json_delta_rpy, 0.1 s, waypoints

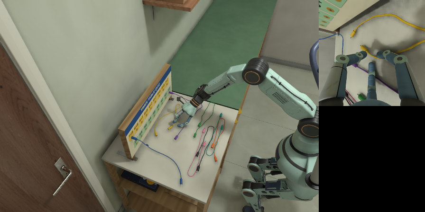R 635 97 20, 45 62 -64, -37 -52 -77, 27, tips 0 -22 147, 18 11 146, -18 10 147. Base. Camera 259 963 1198, 33 -59 -73, -90 -43 -6

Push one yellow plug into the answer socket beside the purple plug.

{"arm": {"position": {"x": -8.8, "y": 1.7, "z": -2.0}, "rotation": {"roll": 0.1, "pitch": 0.2, "yaw": 0.0}, "grip": 0.22, "thumb": {"thumb_x": 0.0, "thumb_y": 0.2, "thumb_z": -0.1}, "index": {"index_x": -0.6, "index_y": 2.9, "index_z": 0.2}, "middle": {"middle_x": -1.4, "middle_y": 2.3, "middle_z": 0.5}}, "base": {"forward": -0.3, "left": 0.0, "turn_left": 0.0}}
